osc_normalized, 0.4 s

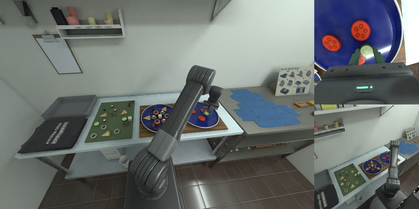R 481 -512 55, 0 0 -100, -34 -94 0, 41. Base. Head -7 42. Camera -85 -13 718, 74 -9 -67, -12 -99 0

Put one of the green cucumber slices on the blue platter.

[-0.003, 0.002, -0.117, 0.000, 0.000, 0.000, -0.02, 0.000, 0.000, 0.000, 0.000, 0.000]
